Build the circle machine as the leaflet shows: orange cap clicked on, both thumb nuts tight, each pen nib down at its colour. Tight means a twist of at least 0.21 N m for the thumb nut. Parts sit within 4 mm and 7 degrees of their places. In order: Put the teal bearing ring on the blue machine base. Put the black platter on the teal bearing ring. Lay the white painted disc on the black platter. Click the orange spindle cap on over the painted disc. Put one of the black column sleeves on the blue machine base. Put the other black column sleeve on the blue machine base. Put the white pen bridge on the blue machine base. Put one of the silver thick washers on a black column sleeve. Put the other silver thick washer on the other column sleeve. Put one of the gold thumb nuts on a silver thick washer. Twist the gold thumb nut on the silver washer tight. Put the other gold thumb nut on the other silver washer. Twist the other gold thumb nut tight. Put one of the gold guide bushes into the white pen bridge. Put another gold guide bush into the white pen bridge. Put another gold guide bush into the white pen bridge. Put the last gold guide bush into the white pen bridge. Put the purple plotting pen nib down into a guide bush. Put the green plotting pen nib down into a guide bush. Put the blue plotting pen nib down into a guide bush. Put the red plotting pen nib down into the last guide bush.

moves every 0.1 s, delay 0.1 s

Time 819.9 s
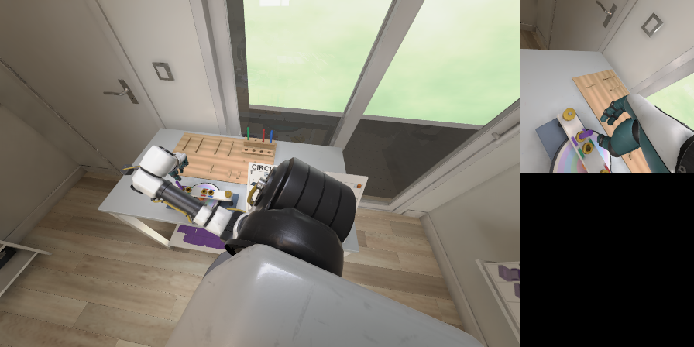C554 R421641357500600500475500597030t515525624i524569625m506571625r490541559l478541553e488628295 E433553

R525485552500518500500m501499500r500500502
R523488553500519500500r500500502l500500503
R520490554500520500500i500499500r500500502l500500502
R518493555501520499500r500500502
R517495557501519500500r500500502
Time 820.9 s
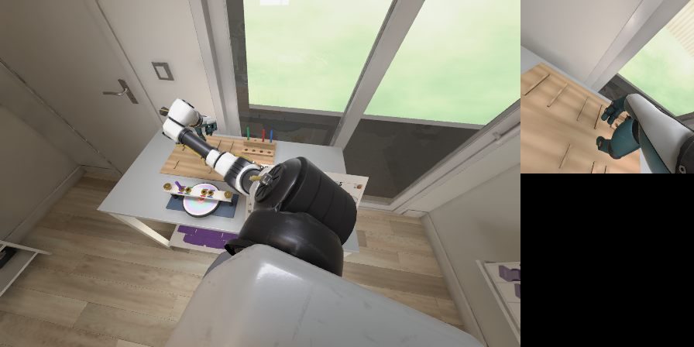C554 R440639410500600499529501596030t515524624i524569625m507570625r490541566l479539560e488607329 E433553

R535509546501497500500
R539509542501493500500
R544509537501489500500
R548508533501486500500
R551507530501483500500
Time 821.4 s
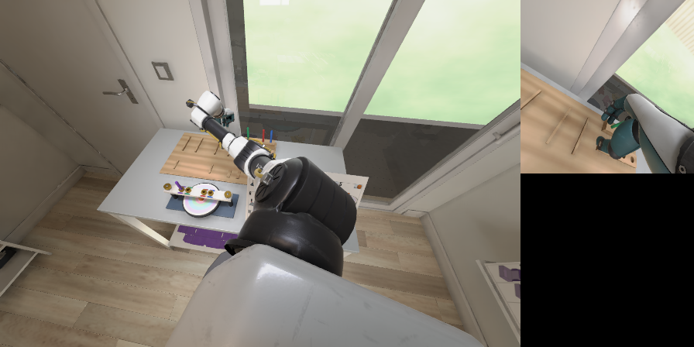C554 R459644431500600499518501598030t515524624i524569625m507570625r490540566l479539560e499601338 E433553

R552506526501482500500
R550505522501483500500
R545504517501485500500
R531505511500489500500
R517508505500494500500
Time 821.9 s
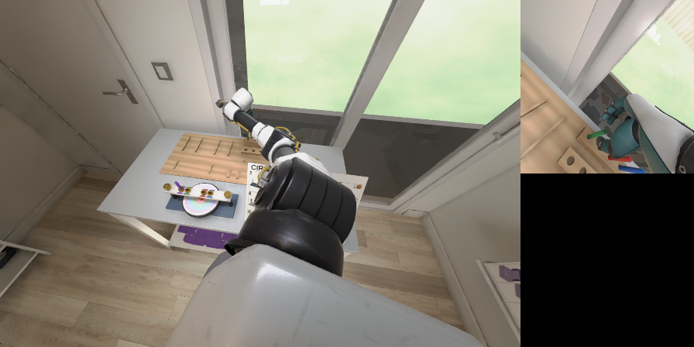C554 R481648442500600500491500600030t515524624i524569625m507570625r490540566l479539560e517595343 E433553

R505507500
hold
hold
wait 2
R501498498
R501499498
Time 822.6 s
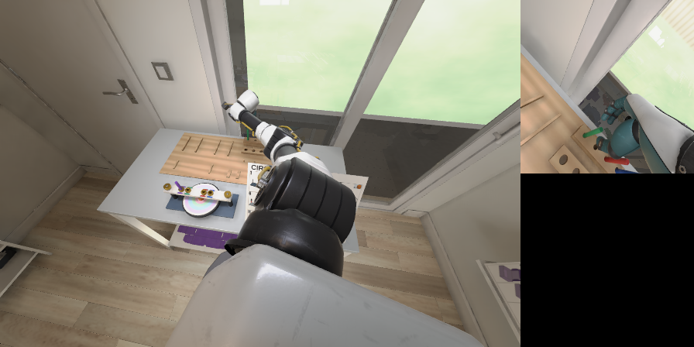C554 R482650442500600500490500600030t515524624i524569625m507570625r490540566l479539560e517595343 E433553

R501504500
R502510501500499501500
R502515501
R502517500
R500515498
